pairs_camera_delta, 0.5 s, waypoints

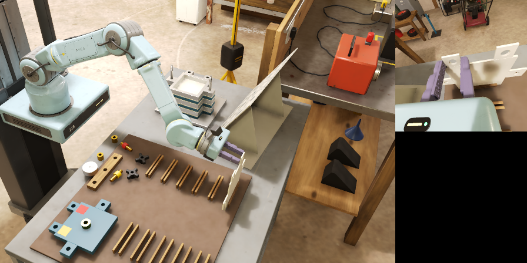R 115 82 1138, 88 45 -13, -41 59 -70, 27. Base. Camera 962, 4 -75 -66

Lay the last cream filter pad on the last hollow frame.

position x=+0 y=-9 z=-8 rotation rx=+0.0 ry=-0.4 rz=-0.3 grip=-27 | base forward=+0 left=+0 turn_left=+0.0
